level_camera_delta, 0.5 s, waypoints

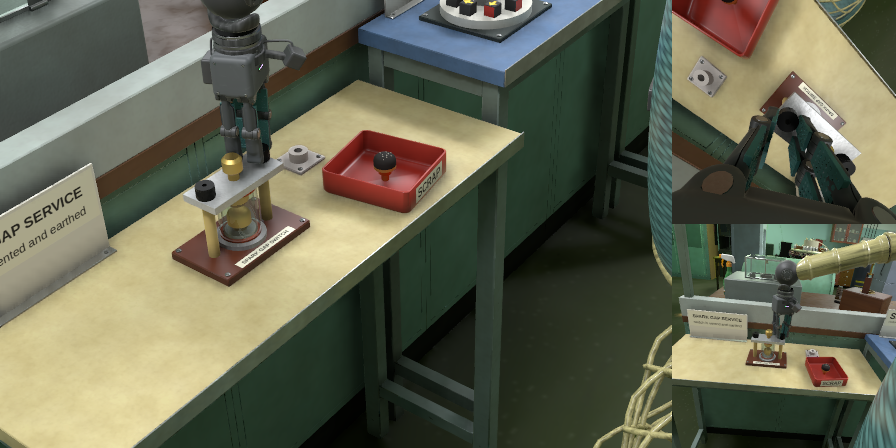R -164 783 1313, -1 100 0, -25 -1 -97, 25. Base. Camera 918, -3 58 82, 100 6 0

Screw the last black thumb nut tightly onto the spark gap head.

R508500510499603499475 B500500500
